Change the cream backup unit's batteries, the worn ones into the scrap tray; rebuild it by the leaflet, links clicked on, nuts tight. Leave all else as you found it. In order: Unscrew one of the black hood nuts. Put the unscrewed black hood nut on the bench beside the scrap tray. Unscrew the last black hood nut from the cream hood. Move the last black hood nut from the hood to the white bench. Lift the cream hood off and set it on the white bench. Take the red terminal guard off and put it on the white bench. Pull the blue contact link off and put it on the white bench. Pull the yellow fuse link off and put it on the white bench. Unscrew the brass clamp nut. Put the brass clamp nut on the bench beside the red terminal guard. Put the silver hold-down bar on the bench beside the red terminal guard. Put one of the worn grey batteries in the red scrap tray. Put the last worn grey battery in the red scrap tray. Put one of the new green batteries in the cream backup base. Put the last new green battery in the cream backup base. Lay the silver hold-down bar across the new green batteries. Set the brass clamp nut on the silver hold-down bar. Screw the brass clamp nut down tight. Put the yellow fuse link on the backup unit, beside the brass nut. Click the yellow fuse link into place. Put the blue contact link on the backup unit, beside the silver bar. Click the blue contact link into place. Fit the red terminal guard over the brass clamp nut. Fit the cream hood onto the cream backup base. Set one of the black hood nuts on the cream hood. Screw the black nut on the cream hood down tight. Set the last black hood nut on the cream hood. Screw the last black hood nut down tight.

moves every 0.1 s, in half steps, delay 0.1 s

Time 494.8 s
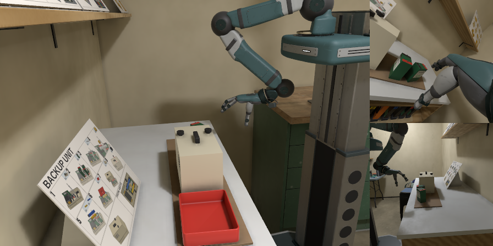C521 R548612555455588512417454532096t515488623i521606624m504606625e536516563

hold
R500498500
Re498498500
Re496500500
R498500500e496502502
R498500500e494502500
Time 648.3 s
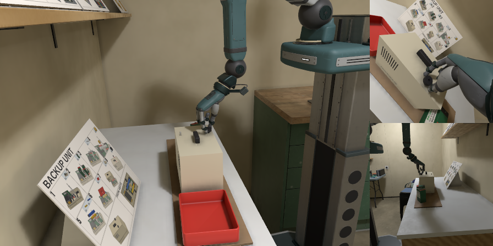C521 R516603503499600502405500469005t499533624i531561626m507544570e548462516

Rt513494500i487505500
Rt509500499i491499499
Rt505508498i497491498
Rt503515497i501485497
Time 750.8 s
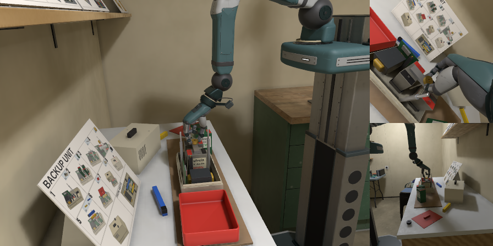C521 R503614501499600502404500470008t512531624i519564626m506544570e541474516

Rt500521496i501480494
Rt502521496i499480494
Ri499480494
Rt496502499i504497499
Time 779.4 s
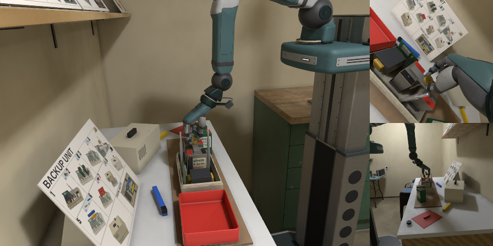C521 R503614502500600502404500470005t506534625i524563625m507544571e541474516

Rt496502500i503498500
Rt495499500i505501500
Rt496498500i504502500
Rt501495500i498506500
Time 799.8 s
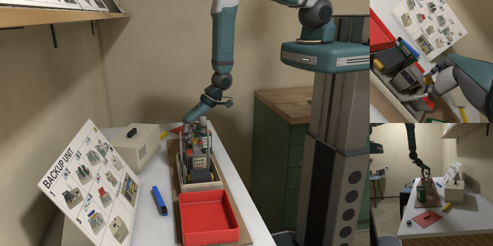C521 R503613502500600502404500470016t514526624i516569626m506545569e541473516

Rt501515497i501484497
Rt498514497i502485497
Ri502486496
Rt497514496i503486495
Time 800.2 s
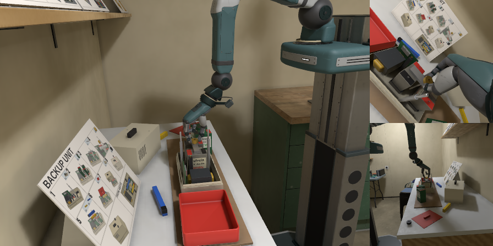C521 R503613501499600502405500470009t515530624i515565626m506545569e542473516

Rt497514496i504485495
Rt497515496i505485495
Rt497516497i504484496
Rt498517497i503484496
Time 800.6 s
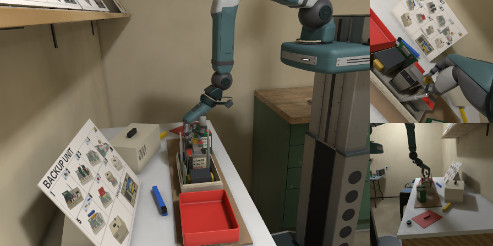C521 R503613501500600502404500470008t511531624i520564626m506545569e542473516

Rt499518497i501483495
hold
Rt496503499i503496499
Rt495500500i504499500
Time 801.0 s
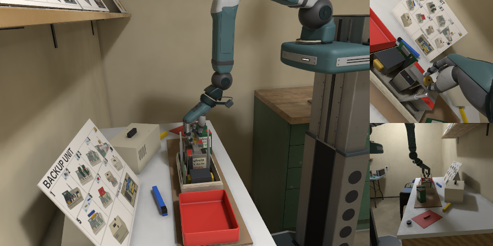C521 R503613501499600502404500470003t503535624i527561626m506545569e542473516

Rt495498500i505501500
Rt499497500i502503500
Rt505494500i495506500
Rt512492500i488507500
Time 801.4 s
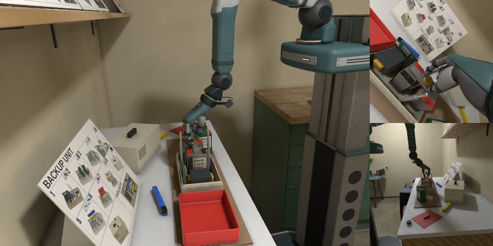C521 R503613502500600502404500470005t499533624i531562626m506545569e541473516

Rt515493500i485506500
Rt512498499i490501499
Rt507506499i496494499
Rt502513497i500487497
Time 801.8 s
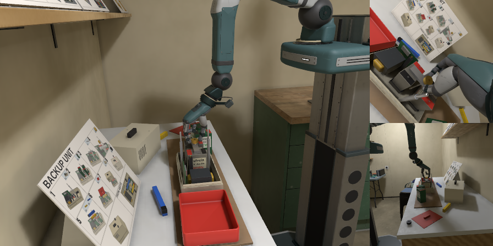C521 R503613502500600502404500470014t515527624i516568625m506545569e541473516

Rt501515497i502484497
Rt498513497
Rt497513497i502486496
Rt497514496i503486495
Rt497515496i504485495
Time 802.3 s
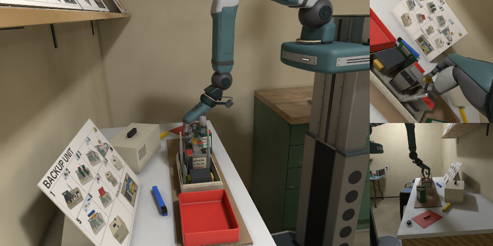C521 R503613501499600502405500470009t515530624i516564626m506545569e542473516

Rt497516496i505485495
Rt497517497i504484496
Rt498517497
Rt500517497i500483495
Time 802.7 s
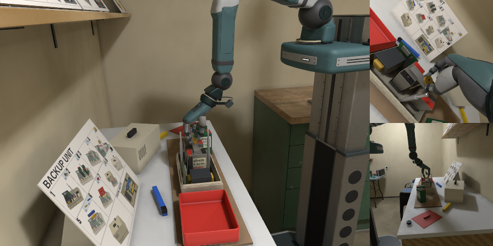C521 R503613501500600502404500470007t509532624i523563626m506545569e542473516

Rt503517497
Rt496502500i503498500
Rt495499500i504501500
Rt496497500i503502500
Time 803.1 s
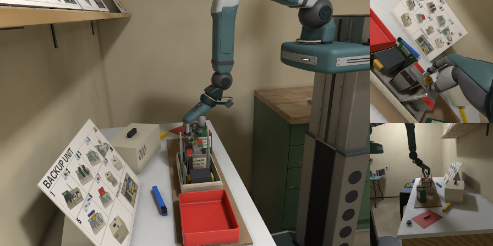C521 R503613502499600502404500470001t502536624i528560626m506545569e542473516

Rt502494500i498505500
Rt510492500i491508500
Rt515492500i486507500
Rt514496499i488503499
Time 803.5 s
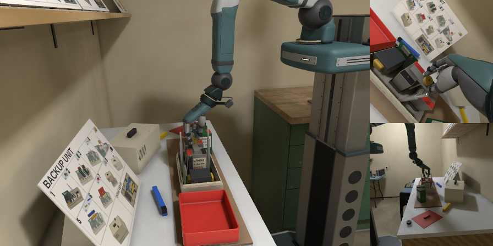C521 R503613502500600502404500470009t503530624i527565626m506545569e541473516

Rt508502499i493497499
Rt504510498i499489498
Rt501515497i501485497
Rt498514497i502485497
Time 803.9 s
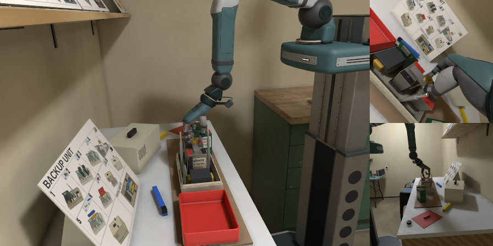C521 R503613501500600502404500470011t516529624i515566625m506545569e541473516

hold
Rt497514497i503485496
Rt497514496i504485495
Rt497515496i505485495
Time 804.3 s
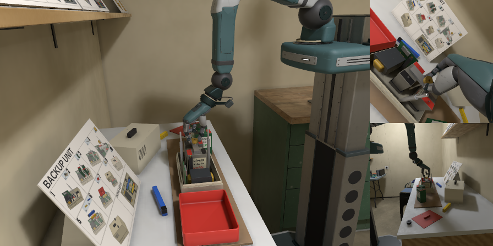C521 R503613501499600502405500470009t514530624i516565626m506545569e542473516

Rt497516496i505484495
Rt498517497
Rt499518497i501483495
hold
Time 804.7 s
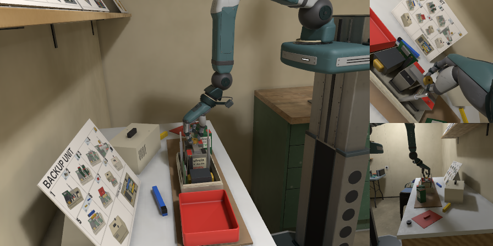C521 R503613502499600502404500470006t507532624i524563626m506545569e542473516

Rt496503500i503496500
Rt495499500i504500500
Ri504501500
Rt500496500i501504500
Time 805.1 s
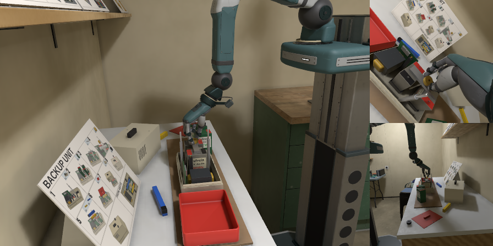C521 R503613501500600502404500470002t501535624i529560626m506545569e542473516

Rt507493500i494507500
Rt513492500i487508500
Rt515493500i485505500
Rt511499499i491500499
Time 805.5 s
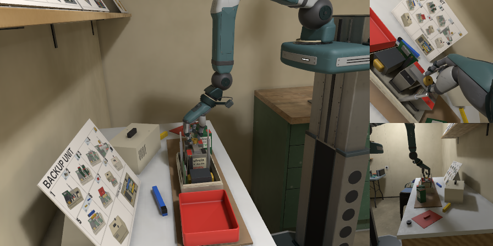C521 R503613502500600502404500470012t506529624i524567626m506545569e541473516

Rt505507498i497492498
Rt502514497i501485497
Rt501515497i502485497
Rt498513497i502485497
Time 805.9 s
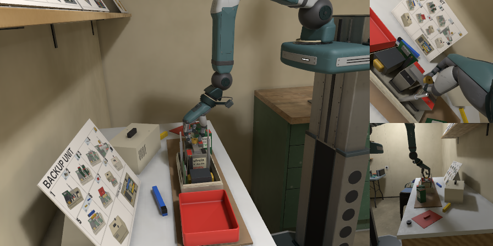C521 R503613501500600502405500470010t516530623i515565625m506545569e541473516

Rt497513497i503486496
Rt497514496i504485495
Rt496515496i504485495
Rt497516496i504485495
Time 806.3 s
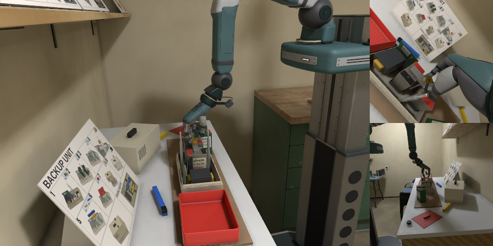C521 R503613501499600502405500470009t514530624i518564626m506545569e542473516

Rt498517497i503484496
Rt499518497
Ri500484495
Rt503517497i498484495
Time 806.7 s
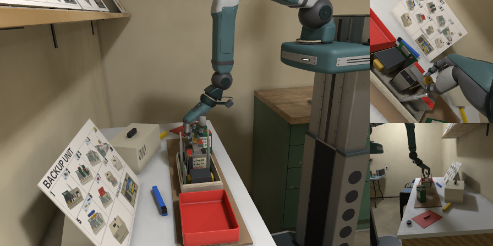C521 R503613502499600502404500470005t506533624i525562626m506545569e542473516

Rt496501500i504498500
Rt495498500i504502500
Rt498496500i502503500
Rt504493500i497506500
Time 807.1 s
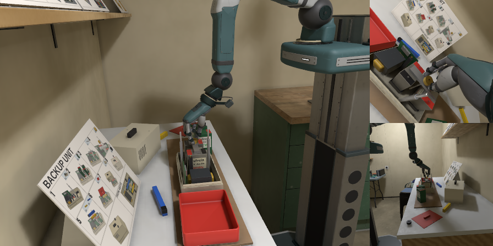C521 R503613502500600502404500470002t500535624i530559626m506545569e542473516

Rt511492500i489508500
Rt515493500i485507500
Rt513497500i488503500
Rt507504499i494495499
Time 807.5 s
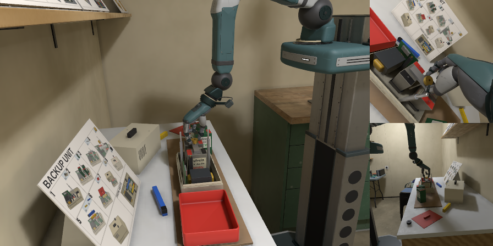C521 R503613502500600502404500470014t509528624i521568626m506545569e541473516

Rt503512498i500487498
Rt501516496i502484496
Rt498514497i503485496
Rt497513497i503485496
